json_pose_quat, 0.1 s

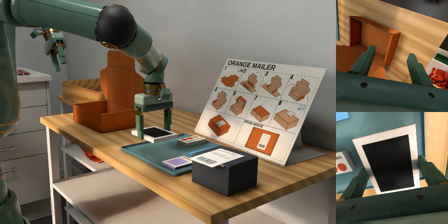R 462 -316 65, 1 0 -100, -100 -2 -1, 89. L 406 290 226, 2 -51 -86, -5 86 -51, 60. Base. Camera -161 -1230 375, 58 79 -22, 80 -59 0
{"right": {"position": [0.462, -0.316, 0.065], "rotation": [0.002, -0.716, 0.699, -0.003], "gripper": 0.089}, "left": {"position": [0.406, 0.290, 0.226], "rotation": [0.002, -0.026, 0.964, -0.264], "gripper": 0.060}, "base": [0.000, 0.000, 0.000]}

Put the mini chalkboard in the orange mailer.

{"right": {"position": [0.463, -0.316, 0.078], "rotation": [-0.001, -0.715, 0.699, 0.000], "gripper": 0.085}}
